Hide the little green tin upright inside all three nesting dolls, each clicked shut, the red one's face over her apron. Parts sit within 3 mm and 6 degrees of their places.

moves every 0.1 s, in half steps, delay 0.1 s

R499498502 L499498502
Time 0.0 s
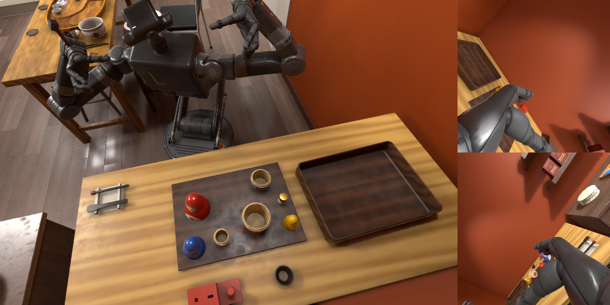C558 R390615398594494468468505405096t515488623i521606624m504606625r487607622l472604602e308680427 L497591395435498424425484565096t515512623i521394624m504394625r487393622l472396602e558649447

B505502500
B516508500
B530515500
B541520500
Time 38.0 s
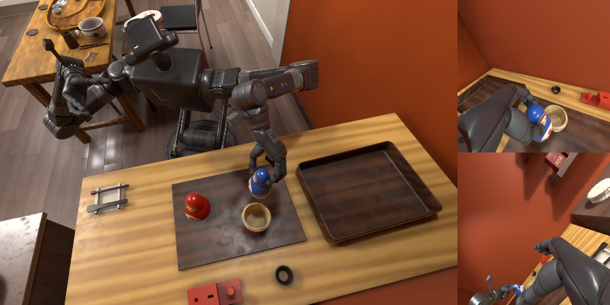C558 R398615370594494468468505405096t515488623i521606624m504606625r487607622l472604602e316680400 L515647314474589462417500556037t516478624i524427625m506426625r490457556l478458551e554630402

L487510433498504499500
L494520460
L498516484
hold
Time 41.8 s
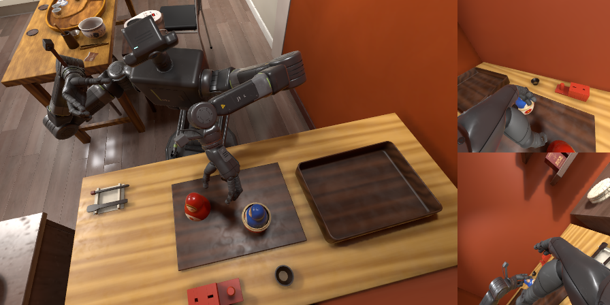C558 R398615370594494468468505405096t515488623i521606624m504606625r487607622l472604602e316680400 L482657312474588459415500553066t515494624i524413625m506412626r490460566l479461559e539617391

L411528532498496501500e437474465
L439534518e455498462
L467534507e480518464
L490522501501500502500e496518478
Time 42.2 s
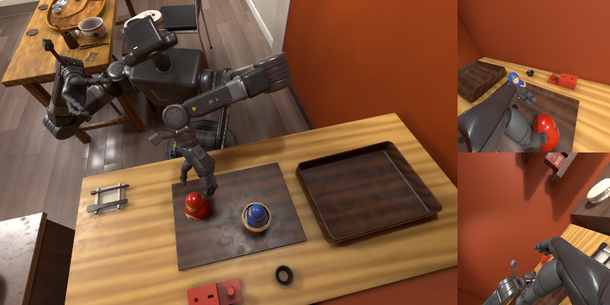C558 R398615370594493468468505405096t515488623i521606624m504606625r487607622l472604602e316680400 L465665317475587458414500551066t515494624i524413625m506412626r490460566l479461560e527614382

hold
hold
hold
L497516497t500499500i500501500m500501500
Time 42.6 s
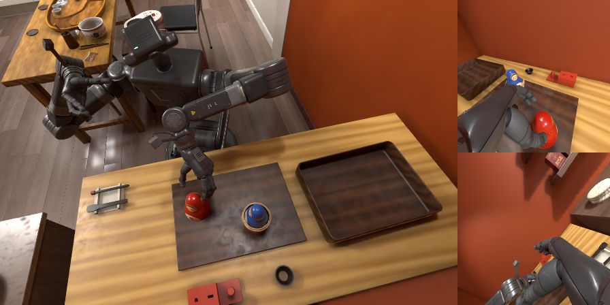C558 R398615370594494468468505405096t515488623i521606624m504606625r487607622l472604602e316680400 L465666317474587458414500551066t515494624i524413625m506412626r490460566l479461560e527615381

L494536491e498522476
L493550489498500501500e497538466
L495550489e496536468
L496540493e496526476
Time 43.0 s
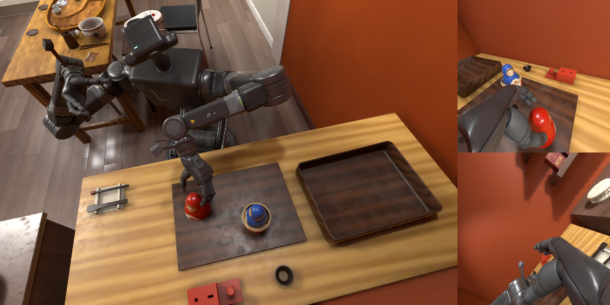C558 R398615370594494468468505405096t515488623i521606624m504606625r487607622l472604602e316680400 L464676314474587457414500551065t515493624i524413625m506413626r490460566l479461560e526621376

L497526497e497522482
L498514501
hold
hold
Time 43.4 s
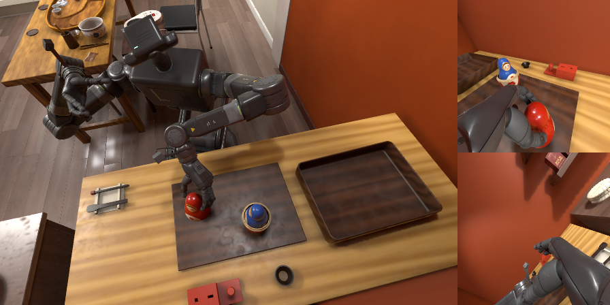C558 R398615370594494468468505405096t515488623i521606624m504606625r487607622l472604602e316680400 L463680314474587457414500551065t515493624i524413625m506413626r490460566l479461560e526623373

L501496502t500497500i500503500m500503500
Lt500492500i500509500m500508500
Lt500488500i500512500m500512500
Lt500491500i499504500m500504499r500500499l500500499
Lt501479497i499508499m500508498r500500497l500500498
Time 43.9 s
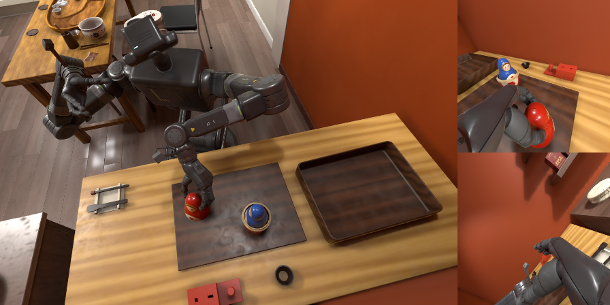C558 R398615370594494468468505405096t515488623i521606624m504606625r487607622l472604602e316680400 L463679314474587457414500551052t515488625i524421625m506420626r490460566l479461560e526623374

Lt503466492i498514498m500514496l501500497
Lt503465491i499517497m499517495r500500497
Lt503464490i498520496m499520494r500500497l501499497
Lr500500497
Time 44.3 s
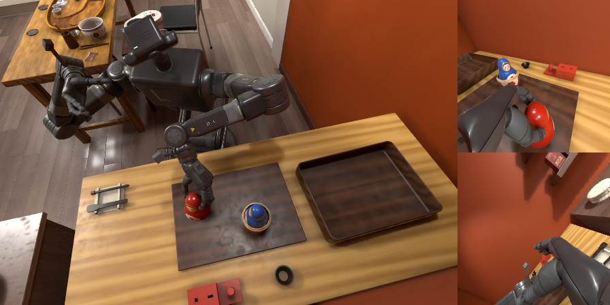C558 R398615370594494468468505405096t515488623i521606624m504606625r487607622l472604602e316680400 L463679314474587457414500551050t515485624i524420625m506419625r490460563l479461557e526623374

Lr500500497l500500498
Lm500519495r500500497l500500498
L501496502
L502486501t502466491i498518497m500518496r500499497l500499498
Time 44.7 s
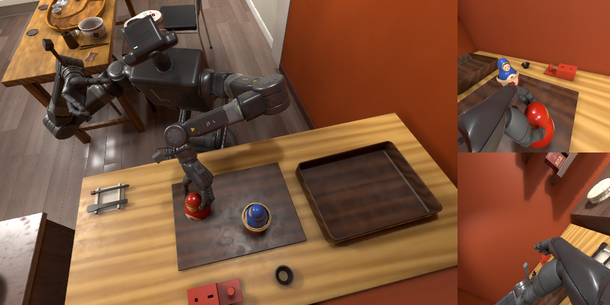C558 R398615370594494468468505405096t515488623i521606624m504606625r487607622l472604602e316680400 L463679314474587457414500551049t515485624i524421625m505420625r490460559l479460553e526623374

L504470501500502500500
L512448499500512500500t502468492m501517496l500499498
L520436497500524500500t502469492i498517497r499499499
L527438493500534500500t502470493m501516496l500499499
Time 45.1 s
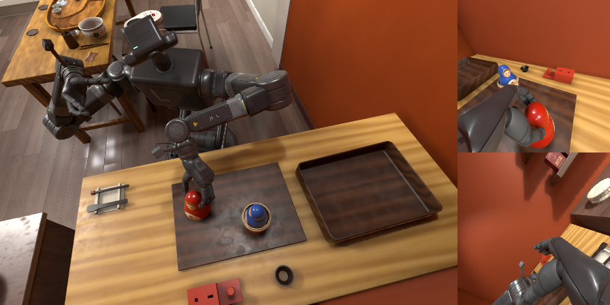C558 R398615370594493468468505405096t515488623i521606624m504606625r487607622l472604602e316680400 L465670313471587460419500559049t515485625i524421625m506420625r490459557l479459551e531622378

L529448492500538500500i498516498m500516496r499499499
L531454492498538501500
L533456491498538501500t502471493r500499499
L537458490500538500500
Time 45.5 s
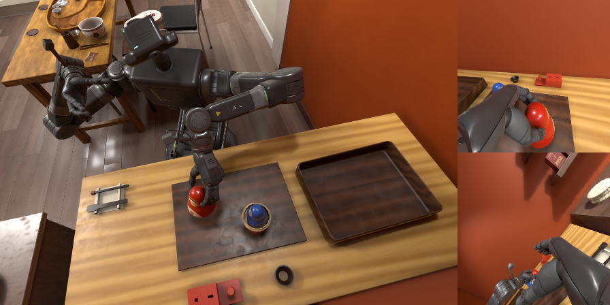C558 R398615370594494468468505405096t515488623i521606624m504606625r487607622l472604602e316680400 L472660311461587469439500579050t515485625i524421626m506420625r490458556l478459551e543627387

L539462490500538500500
L541462489498540501500e534538520
L541466489498540501500e527534516
L541468489500538500500e520526513
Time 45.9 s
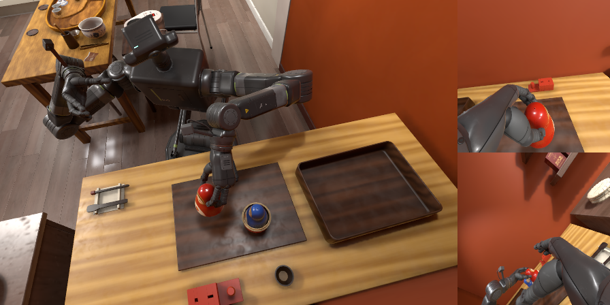C558 R398615370594494468468505405096t515488623i521606624m504606625r487607622l472604602e316680400 L480653309453586482464500593050t515485624i524421626m506420625r490457556l478459551e551634392

L540468487499538498500e512520507
L542466487498540499500
L543470489498540501500
L543472489500538500500
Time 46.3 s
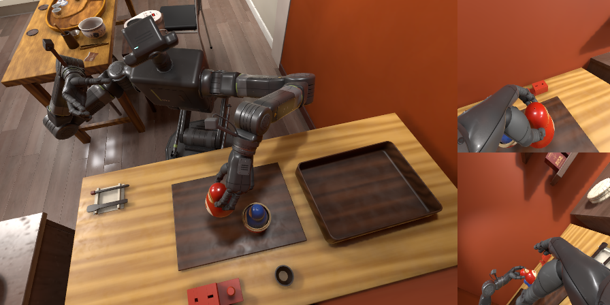C558 R398615370594494468468505405096t515488623i521606624m504606625r487607622l472604602e316680400 L488647307450587494488500599050t515485624i524421626m506420625r490457556l478459551e552637393

L543472489499538498500
L540472487499538498500
L542474487500538500500
L544476486498540501500
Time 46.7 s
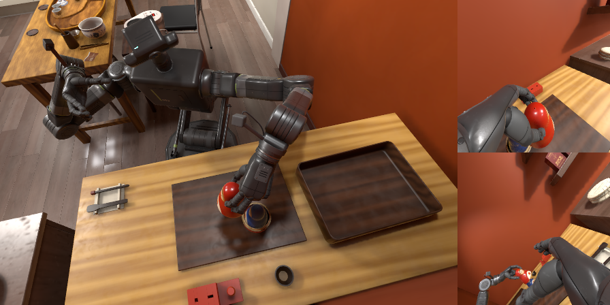C558 R398615370594494468468505405096t515488623i521606624m504606625r487607622l472604602e316680400 L498641304451587510520499598050t515485624i524421626m506420625r490457556l478459551e549636389

L544478488498538499500
L548482487499536498500
L550488485499534498500
L543504489500526500500
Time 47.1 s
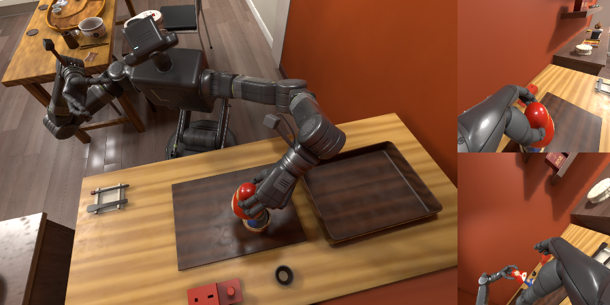C558 R398615370594494468468505405096t515488623i521606624m504606625r487607622l472604602e316680400 L509638301456587523545500589050t515485624i524421626m506420625r490457556l478459551e540633379

L533524493500514500500
L522524496500506500500
hold
hold
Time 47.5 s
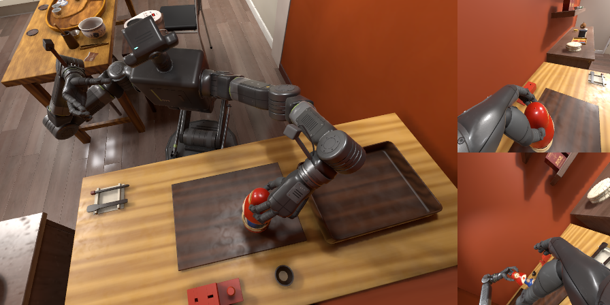C558 R398615370594494468468505405096t515488623i521606624m504606625r487607622l472604602e316680400 L514642300457586526552500586050t515485624i524421626m506420625r490457556l478459551e537634376

L495496505499500498500
hold
L499498502
hold
L499510502
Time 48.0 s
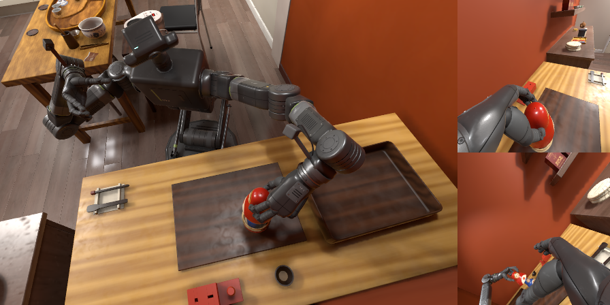C558 R398615370594494468468505405096t515488623i521606624m504606625r487607622l472604602e316680400 L514642300457587526552500586050t515485624i524421626m506420625r490457556l478459551e537634376

L497526503
L497538503501500502500
L499544504
L499548504
